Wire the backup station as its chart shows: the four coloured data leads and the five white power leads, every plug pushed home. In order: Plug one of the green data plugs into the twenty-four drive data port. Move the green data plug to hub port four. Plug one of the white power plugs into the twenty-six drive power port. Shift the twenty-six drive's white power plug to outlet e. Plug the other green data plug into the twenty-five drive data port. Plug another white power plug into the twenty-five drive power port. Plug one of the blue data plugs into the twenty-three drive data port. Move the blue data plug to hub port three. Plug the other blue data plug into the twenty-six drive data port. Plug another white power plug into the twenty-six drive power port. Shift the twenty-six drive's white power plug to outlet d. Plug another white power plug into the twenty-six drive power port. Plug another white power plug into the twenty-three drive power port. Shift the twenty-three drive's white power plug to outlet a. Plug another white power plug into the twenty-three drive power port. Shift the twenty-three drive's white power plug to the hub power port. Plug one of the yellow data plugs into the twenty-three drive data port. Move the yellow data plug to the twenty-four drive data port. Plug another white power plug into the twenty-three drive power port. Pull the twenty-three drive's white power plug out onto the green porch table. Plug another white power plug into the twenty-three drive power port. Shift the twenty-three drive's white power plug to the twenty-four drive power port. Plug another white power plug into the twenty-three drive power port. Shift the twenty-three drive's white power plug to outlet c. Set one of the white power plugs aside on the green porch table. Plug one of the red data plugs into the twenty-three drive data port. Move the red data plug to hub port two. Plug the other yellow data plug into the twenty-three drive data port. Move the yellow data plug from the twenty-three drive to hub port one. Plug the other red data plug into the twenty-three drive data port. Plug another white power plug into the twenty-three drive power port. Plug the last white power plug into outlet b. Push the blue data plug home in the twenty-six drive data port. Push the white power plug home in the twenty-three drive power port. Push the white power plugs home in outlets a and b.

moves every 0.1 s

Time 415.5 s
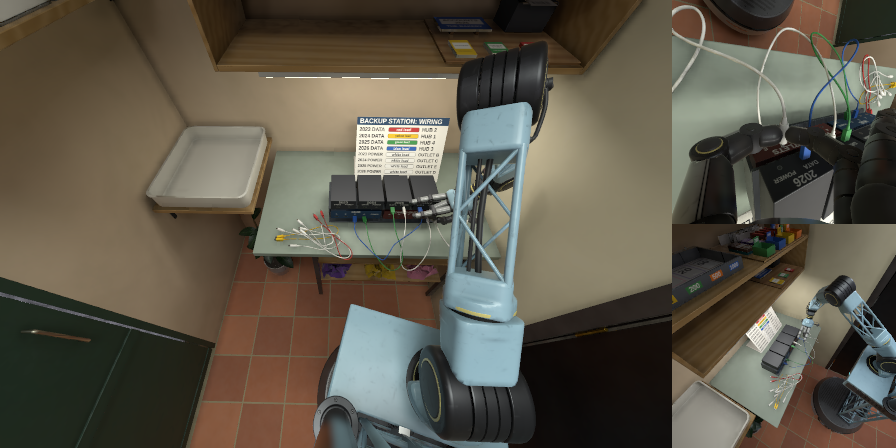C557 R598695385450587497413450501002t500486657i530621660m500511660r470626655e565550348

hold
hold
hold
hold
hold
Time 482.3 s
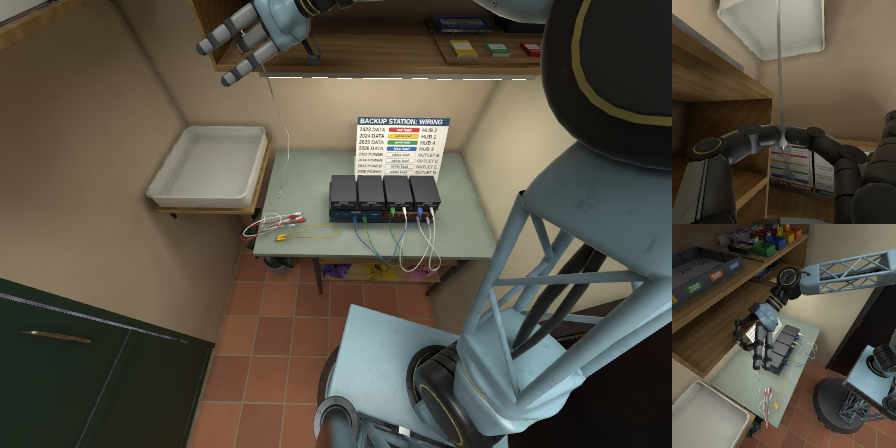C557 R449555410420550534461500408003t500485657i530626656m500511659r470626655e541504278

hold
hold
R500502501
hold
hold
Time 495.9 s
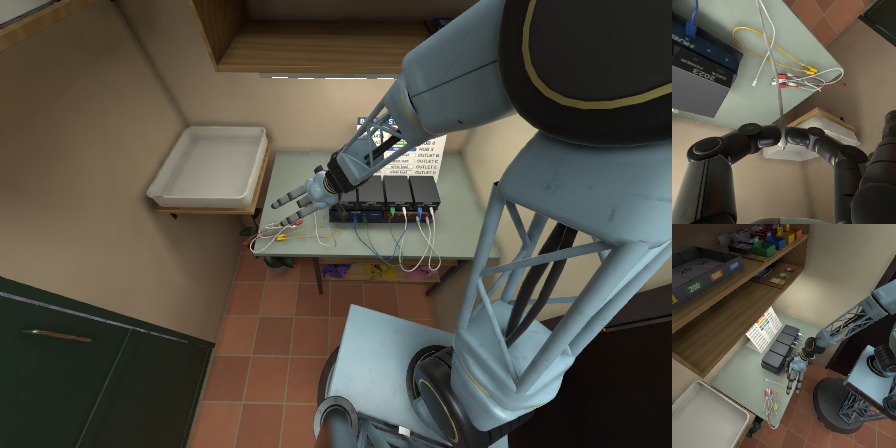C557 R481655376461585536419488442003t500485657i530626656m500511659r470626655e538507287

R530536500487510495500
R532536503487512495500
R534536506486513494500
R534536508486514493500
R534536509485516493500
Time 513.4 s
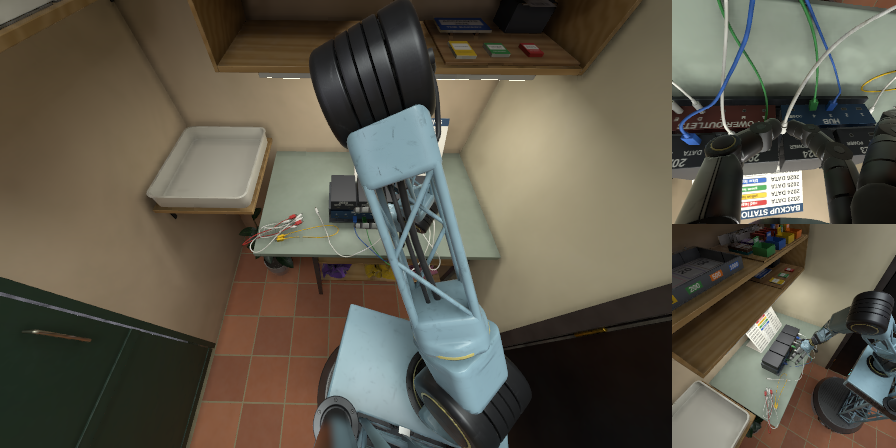C557 R551693384488584553401488496004t500485675i530624658m500512677r470626656e510533320

R527519493503501498500e503523528
R515531493505501497500e498532533
R505536496507501495500e491540534
R501534500508501495500
R500526507508502495500
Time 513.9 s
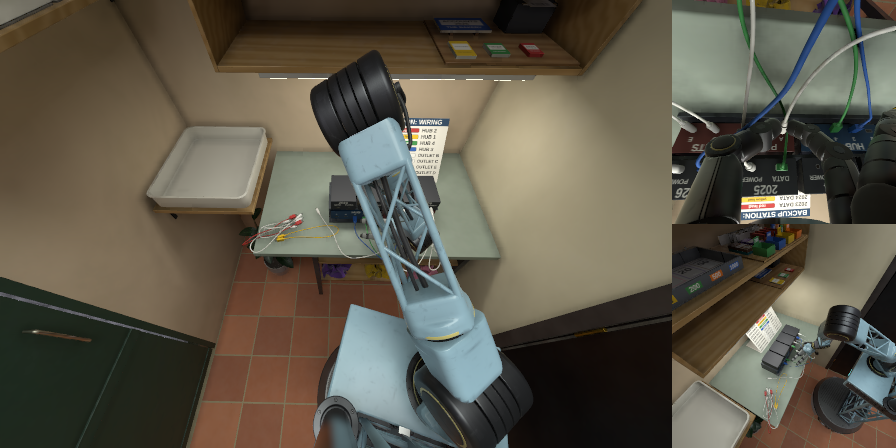C557 R557708382494579561400495497004t500485675i530624658m500512677r470626656e507550335

R499518514508501495500
R499510517507501496500
R499506515505501497500
R499503509503501498500
R500501504502500499500
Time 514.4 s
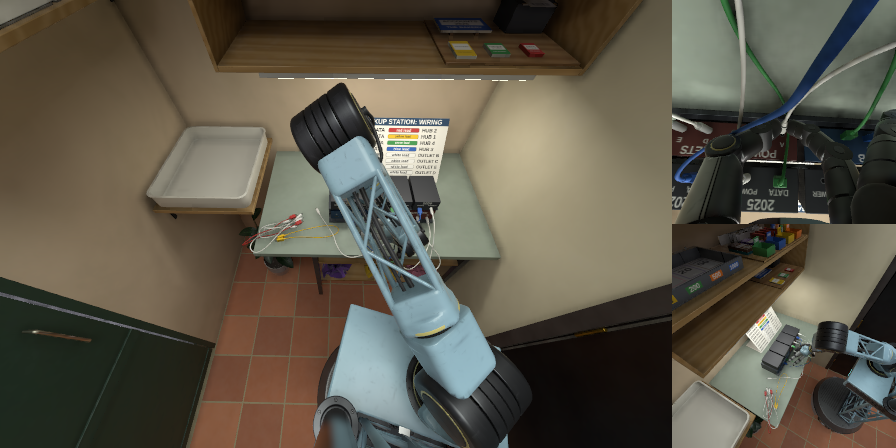C557 R557712389500573568400501499004t500485675i530624658m500512677r470626656e498563339

R500500501
hold
hold
hold
hold
R500500505
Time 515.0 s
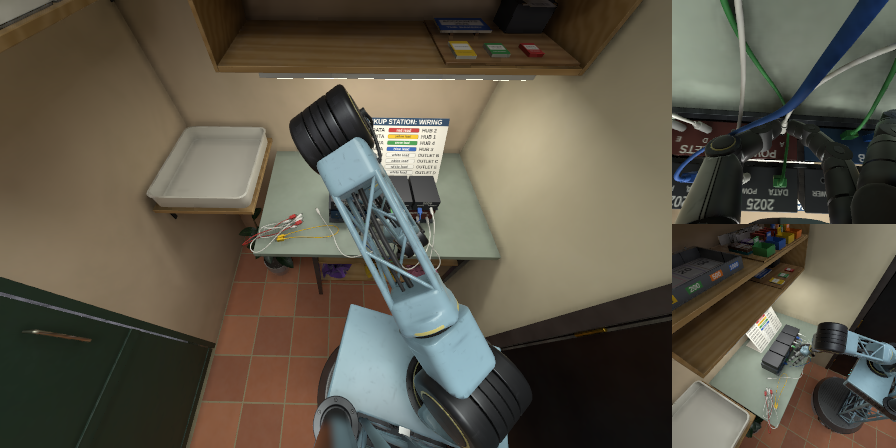C557 R557712389500573569400501499004t500485675i530624657m500512677r470626656e498563339

R500500510500499501500
R500500511
R501500507
R500500504
R500500504
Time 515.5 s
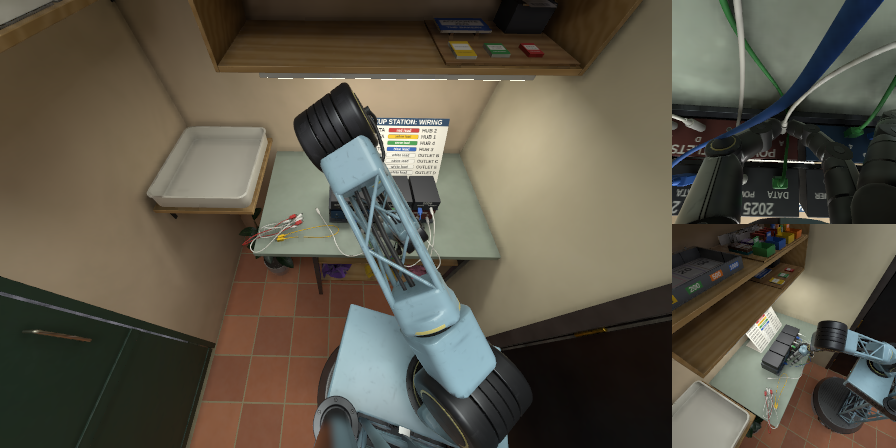C557 R557712393499573569400500498004t500485675i530624657m500512677r470626656e499563340

R500500504
hold
hold
hold
R501500503
R501500505
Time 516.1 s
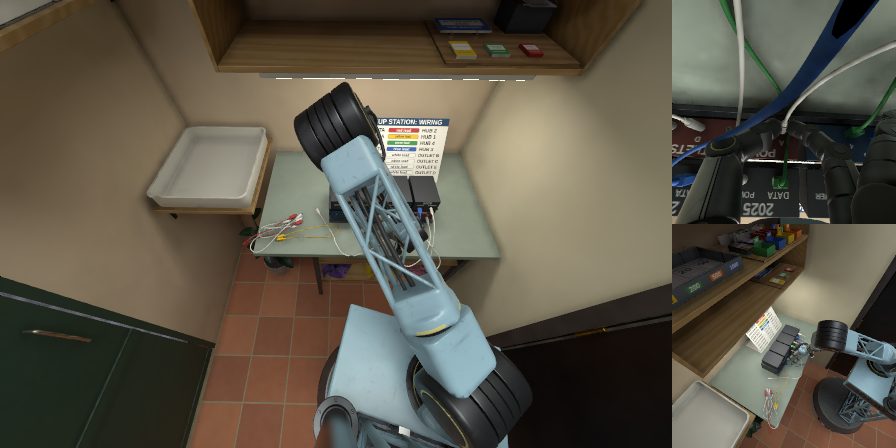C557 R557712394499573569400500498004t500485675i530624657m500513677r470626656e500563340

R500500507
R500500508
R500500509500500500500
R500500510
R500500511
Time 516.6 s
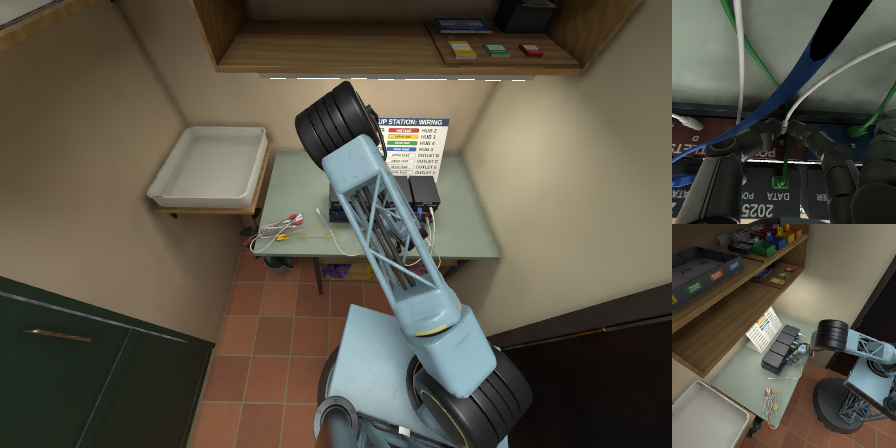C557 R557712395499573568400500498004t500486675i530624657m500513677r470626656e500562341

R501500511
R500500509
hold
R500501508
R500501505
R500501503
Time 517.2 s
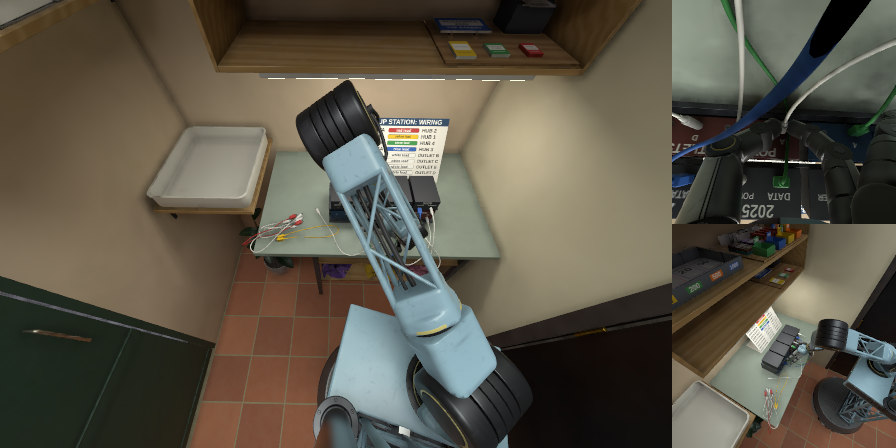C557 R557712395499573568400500498004t500486675i530624657m500513677r470626656e500562341

R500501502
hold
hold
R500500502t500498501i500501499m500486494r500499501
R500500501t500491502m500509501
Rt500490502m500511501
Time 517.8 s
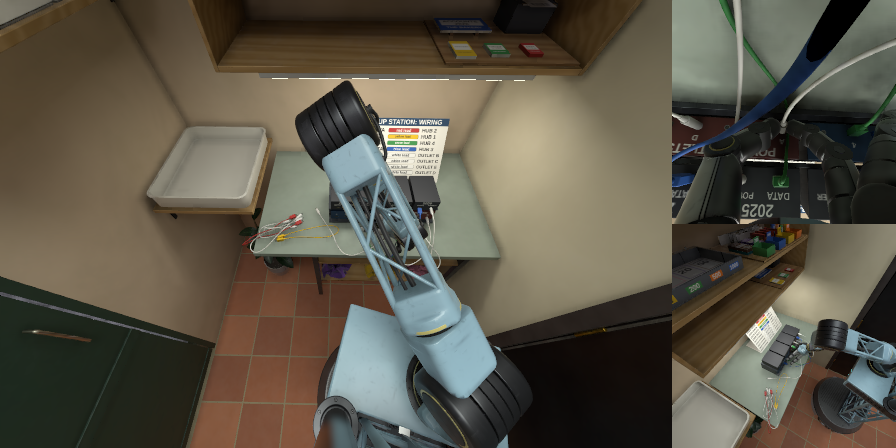C557 R557712395499573568400500498007t500482676i530624658m500512677r470626656e500562340

Rt500491501m500513501
R500499498m500510501
R500497495t500496500
R500493491m500499500
R501490488t500500499m500495500
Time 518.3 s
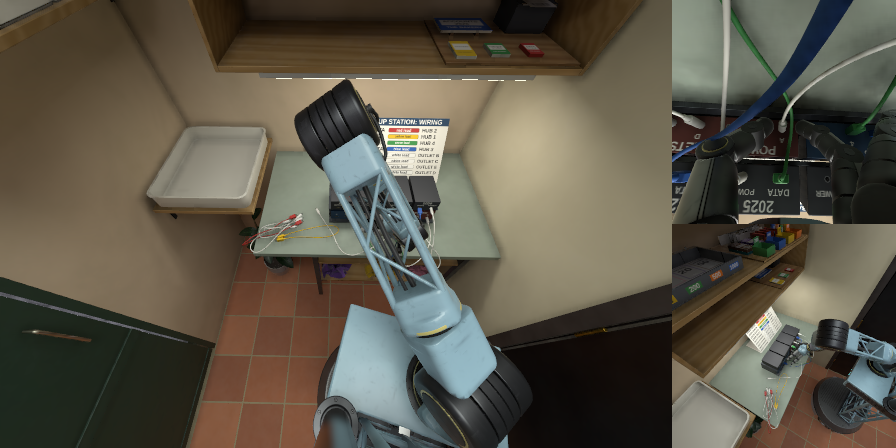C557 R557710393499573568400500498029t500473677i530623658m500526678r470625656e500561339

R501485483t500502499
R501481478499500500500t500503500e499481485
R500473478496500500500t500503500e494471473
R499465482492500500500t500503500e493461461
R499462488489500500500e501452455
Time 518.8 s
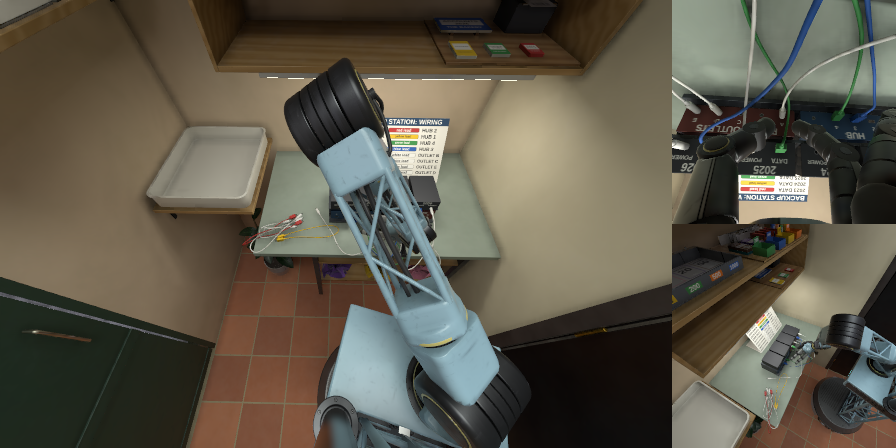C557 R557699384498576565400499498021t500476676i530623658m500521678r470625656e499548328

R500463494487500500500e513450455
R501468497487500500500e523453460
R502475500487501500500e530460469
R501482500487501500500e539465477
R502486502490500500500e540471483
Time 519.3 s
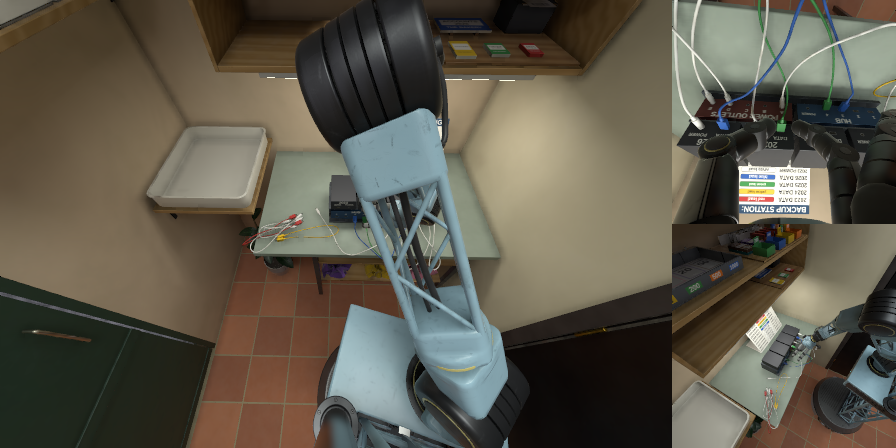C557 R557685381498588547400498498020t500477676i530623658m500521678r470625656e510527311

R502491502495500499500e526482490
Re511493497
R499500501499500500500
hold
R501499500
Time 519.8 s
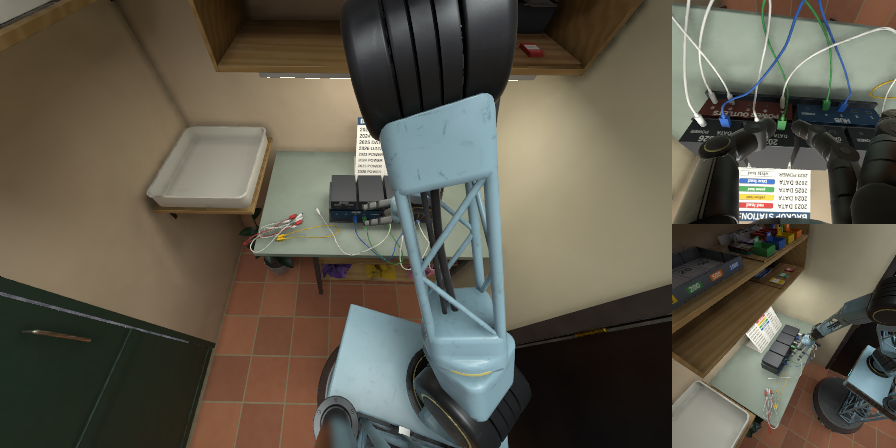C557 R557683381498591542400499498020t500477676i530623658m500521678r470625656e517522308

hold
R500497500501500501500t500499500m500501500
R502490500502501504500
R499483501502501507500e517488489
R491481504502502511500
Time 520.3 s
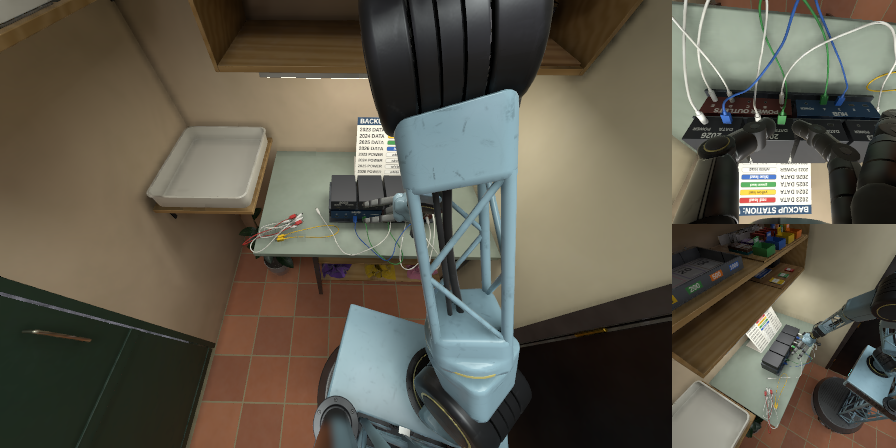C557 R557679381494589544400494499022t500477676i530623658m500521678r470625656e521519306

R480487508502502513500
R469498512502502513500
R463509512503502510500
R461516510504502506500
R463521506506501503500e461522514
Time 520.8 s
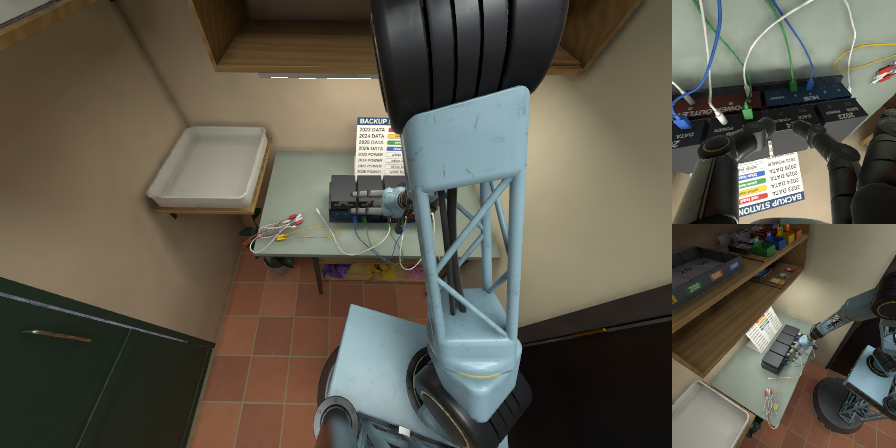C557 R542679387480585549403476502022t500476676i530623658m500521678r470625656e520520307

R471525501507501499500e449529513
R478528498509500495500
R485528496510500492500
R491528496511500489500e439544505
R494528497511500488500e444546504
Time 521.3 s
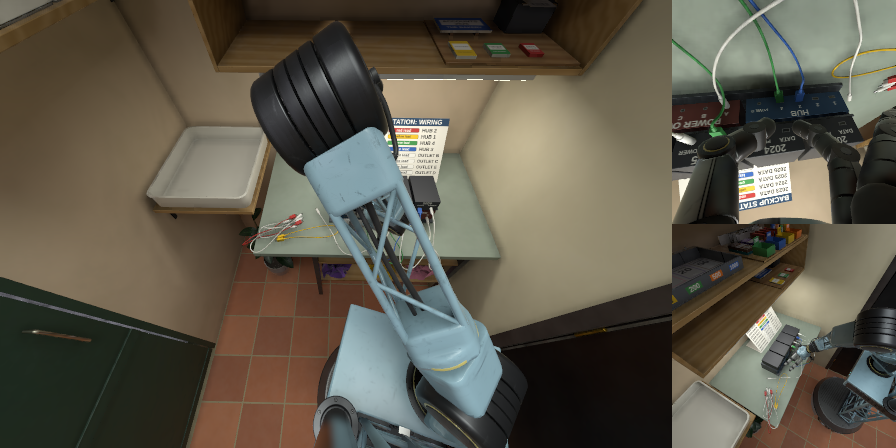C557 R531692387487579560401484500022t500476676i530623658m500521678r470625656e493538312

R497529498510499489500e450548505
R499528500507499492500e460546507
R500526502504500495500
R500520506
R500514506
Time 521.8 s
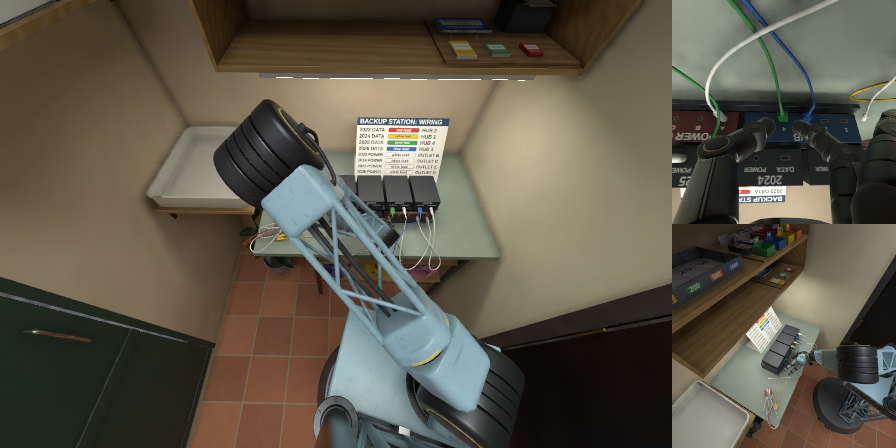C557 R530705388496573568400496499022t500476676i530623658m500522678r470625656e476558316

R501507504
hold
hold
hold
hold
R501506501
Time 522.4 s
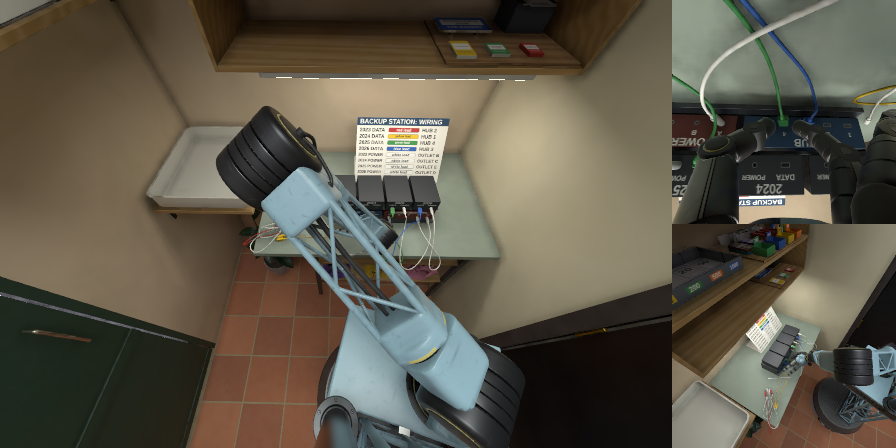C557 R530707389496573568400496499022t500476676i530623658m500522678r470625656e475560318

R501512502501499500500
R501513502
R500510500
R500505499
hold
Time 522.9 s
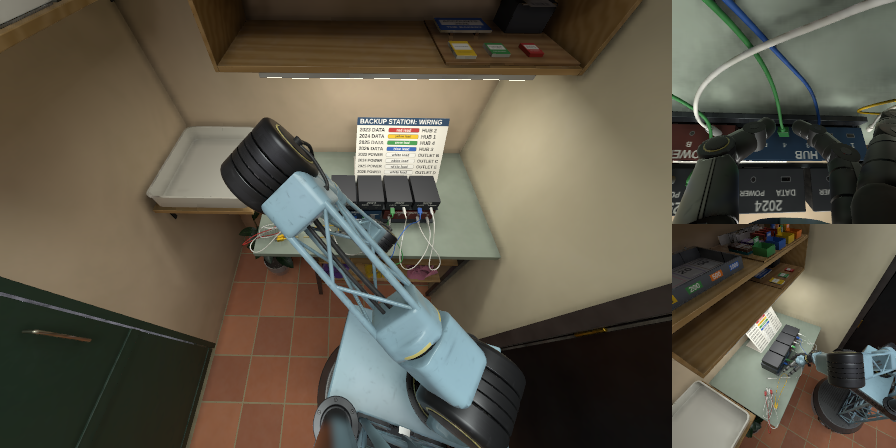C557 R531712389496573569400496498022t500476676i530623658m500522678r470625656e473566321

hold
hold
Rt500502500i500501499m500497500
Rt500505500m500494500
hold
Rt500505500i500502498m500495500
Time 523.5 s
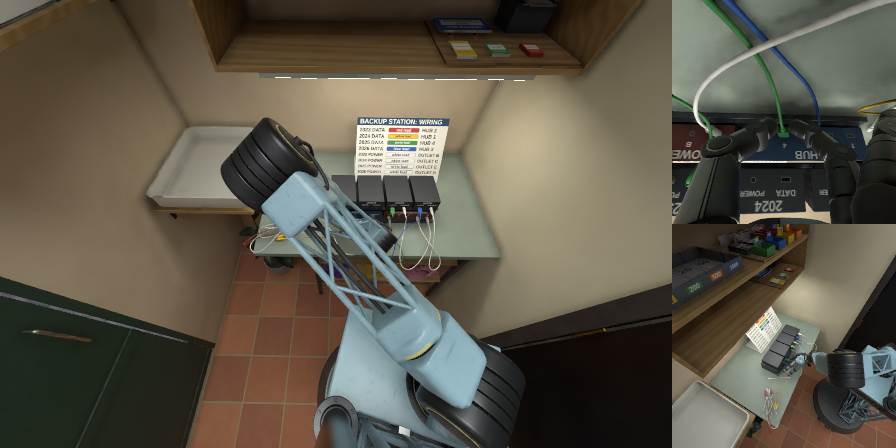C557 R531712389496573569400496498013t500480676i530622659m500517678r470625656e473566321

Rt500504499i500502498m500494498r500499501
Rt500509496i500499501m500486494r500494505
Rt500501499i500503498m500498499r500500501
Rt500500501i500504496m500503502
Ri500503497m500506503
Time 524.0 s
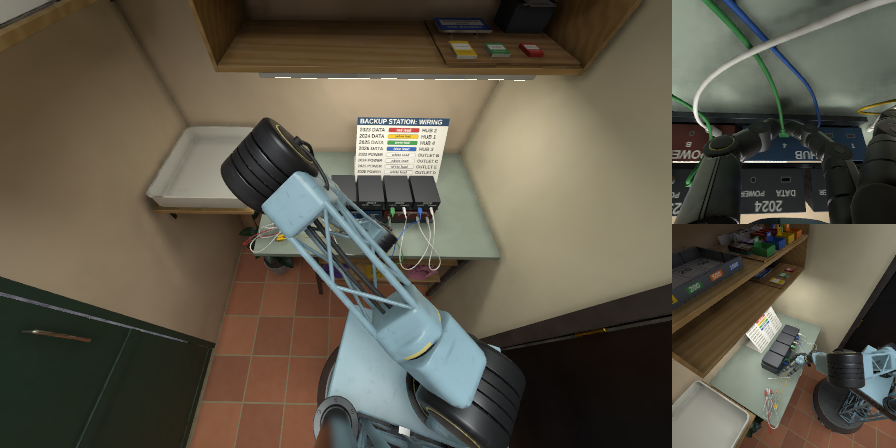C557 R531712389496573569400496498006t500483675i530623659m500512677r470623658e473566321

R500499501499500500500i500503498m500505502
R499499503i500504497m500502500
R499499504i500503497
R499500503i500501499
R498500503
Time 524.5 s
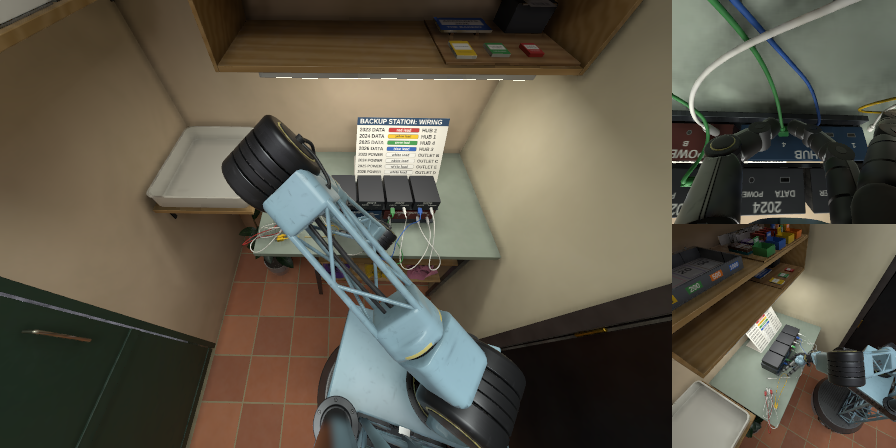C557 R530712390496573568400496498009t500483676i530624658m500515678r470624657e474565321

R498500504i500502498
R498500504
R498500504
R499500505
R499500506
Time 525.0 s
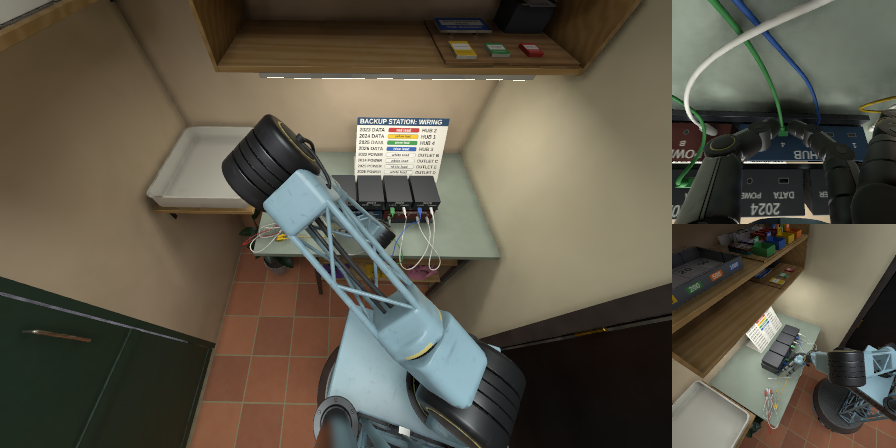C557 R530712392496573568400496498009t500483676i530623659m500515678r470624657e474565321

R499500507
R498500507
Rt500501500m500499500
R499500506
R499500506
